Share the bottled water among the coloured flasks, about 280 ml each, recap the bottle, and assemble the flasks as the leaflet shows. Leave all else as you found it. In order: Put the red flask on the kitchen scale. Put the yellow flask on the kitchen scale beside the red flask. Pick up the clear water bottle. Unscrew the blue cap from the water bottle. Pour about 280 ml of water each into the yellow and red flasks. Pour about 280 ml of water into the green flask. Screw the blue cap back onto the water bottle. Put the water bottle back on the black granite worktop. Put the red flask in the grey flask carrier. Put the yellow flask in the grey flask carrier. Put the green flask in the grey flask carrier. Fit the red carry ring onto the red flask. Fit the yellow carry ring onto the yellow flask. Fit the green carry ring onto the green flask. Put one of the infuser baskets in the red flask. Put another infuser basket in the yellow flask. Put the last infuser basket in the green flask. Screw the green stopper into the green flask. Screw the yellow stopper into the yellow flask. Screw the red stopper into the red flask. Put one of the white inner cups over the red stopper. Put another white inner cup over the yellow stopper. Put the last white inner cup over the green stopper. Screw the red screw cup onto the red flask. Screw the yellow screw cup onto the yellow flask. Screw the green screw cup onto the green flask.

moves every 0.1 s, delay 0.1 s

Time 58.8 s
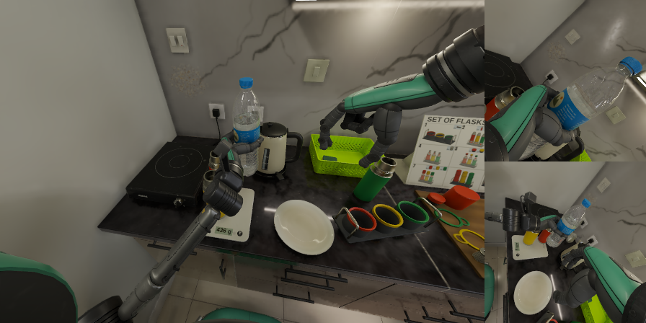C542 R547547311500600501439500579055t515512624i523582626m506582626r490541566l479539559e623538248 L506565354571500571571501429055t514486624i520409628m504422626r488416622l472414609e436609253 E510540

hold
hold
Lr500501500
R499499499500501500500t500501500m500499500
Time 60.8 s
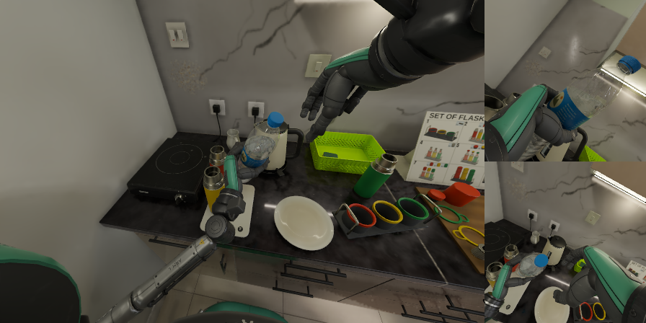C542 R529537318476596517527490596053t515513624i523581626m506581626r490540566l479539559e610528270 L511574340576500565558544432056t516486624i520409628m504422626r488416622l472414609e424607244 E510540

R487493503501518506500e486469507 Lt504466493r500501500
R488493503501518506500e485468505
R488492503501518506500e484468504
R488493503501518506500e483469503 Lr500499500
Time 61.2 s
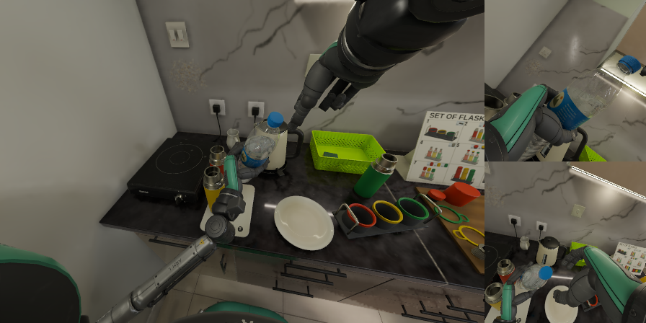C542 R525535320474593524550492586053t515513624i523581626m506581626r490540566l479539559e605518272 L511574340576500565558544432056t516487624i520409628m504422626r488416622l472414609e424607243 E510540

R488494502501516506500e482472502
R490495501501513505500e485478501
R495496501501508503500e491487500 Lt503466493i501508501r500501500
R499498500e497496500
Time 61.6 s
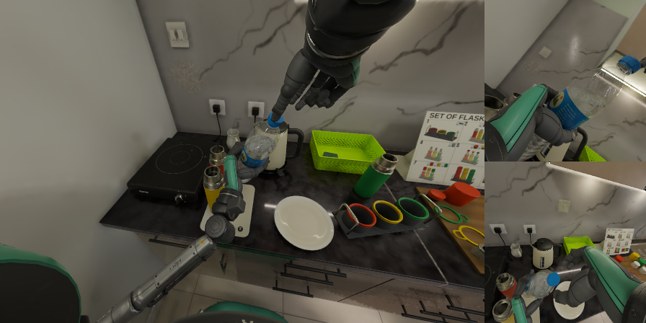C542 R520532322472591532570496571053t515513624i523581626m506581626r490540566l479539559e597506273 L511574340576500565558544432056t516487624i520409628m504422626r488416622l472414609e424607244 E510540

Re499499500
Lr500499500
R499500499t500503500i500497500m500497500
R496505500499499499500t500505500i500495500m500494500e497496499
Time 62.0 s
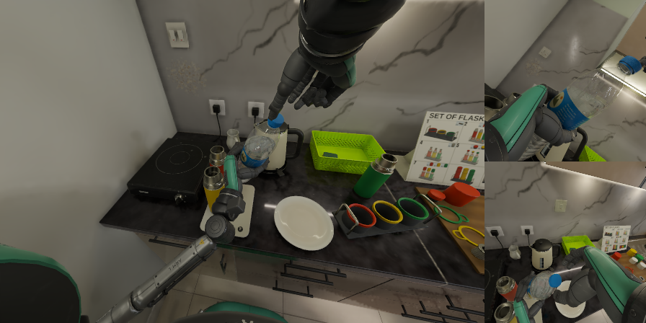C542 R520532322472590533571496570053t515513624i523581626m506581626r490540566l479539559e597506273 L511575340576500565558544432056t515486624i520409628m504422626r488416622l472414609e424607244 E510540

R493511502e495493499 Lr500501500
R493514504t500504500i500496500e495495501
R495514505t501510499i500494499m500495499r500500499
R497509502t500501500i500498500m500499500 Lm500513497r500499500
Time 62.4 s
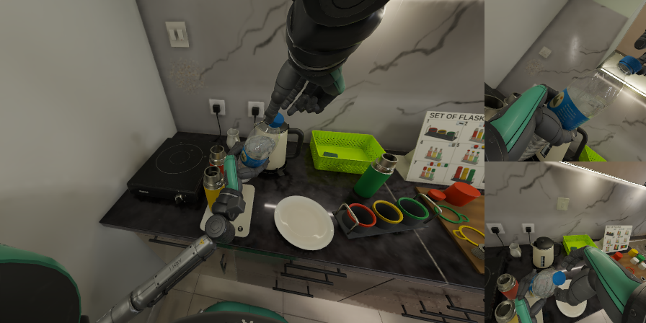C542 R517537323473591531571496571042t515518624i523575626m506575626r490540566l479539559e595504274 L511574340576500565558544432056t515486624i520409628m504422626r488416622l472414609e424607244 E510540

R499504500t500506499i500496499m500496499
R500500499t500497500i500502500m500502500
Li500508501r500501500
hold
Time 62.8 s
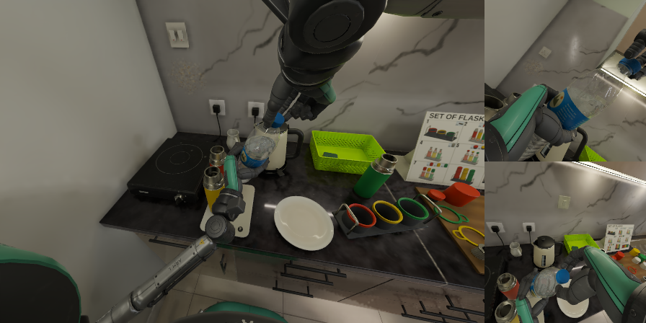C542 R517539324473591531570496571035t515522624i523573625m506573625r490540566l479539559e595504274 L511575340576500565558544432056t515486624i520409628m503422626r488416622l472414609e424607244 E510540

hold
R500499499 Lt504466493r500499500
R500498498
hold
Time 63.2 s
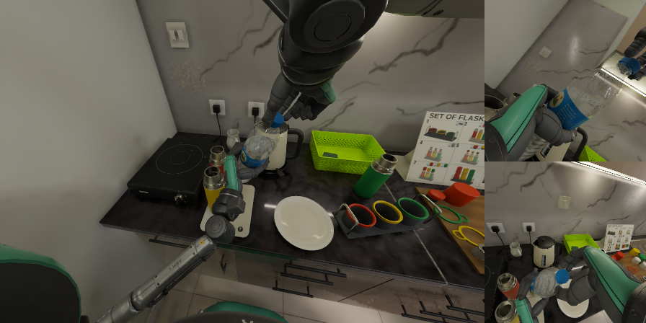C542 R517539324473591531570496571039t515520624i523574625m506574625r490540566l479539559e595504274 L511575340576500565558544432056t515486624i520409628m503422626r488416622l472414609e424607244 E510540

Lr500501500
hold
hold
R499500500t500505500i500495500m500495500 Lr500499500
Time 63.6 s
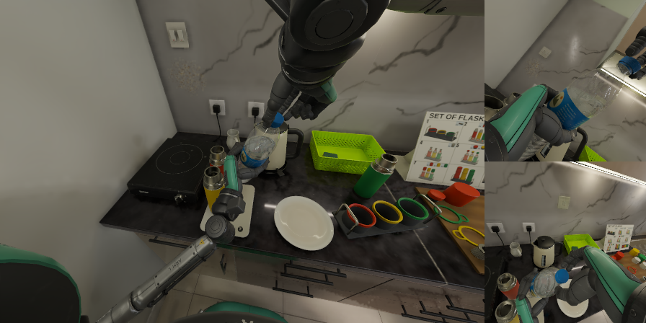C542 R517539324473591531570496571039t515520624i523574625m506574625r490540566l479539559e595504274 L511575340576500565558544432056t515486624i520409628m503422626r488416622l472414609e424607244 E510540

R499501500t500509500i500490500m500490500
Rt500510499i500496500m500496499
Rt500499500m500499500 Lr500501500
Rt500505499i500496499m500496499
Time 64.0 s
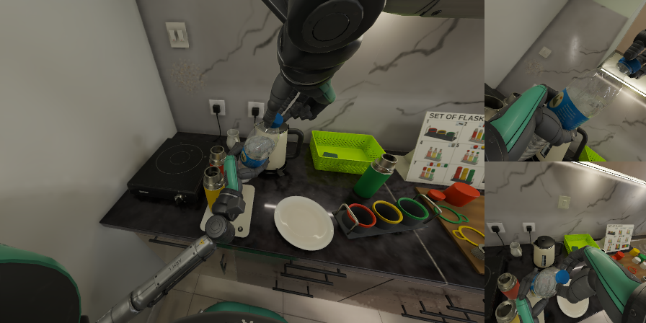C542 R516539324473591531570496571027t515527624i524569625m506569625r490540566l479539559e595504274 L511575340576500565558544432056t515486624i520409628m503422626r488416622l472414609e424607243 E510540

Rt502520494i499486497m500487496r500500498l500501498
Rt504536485i498480494m499481492r500500497l501500497 Lr500499500
R500499499501497498500t504539482i497480493m499481491l501501497
R500499499506480493500t504536484m499481492r500500497l501501497
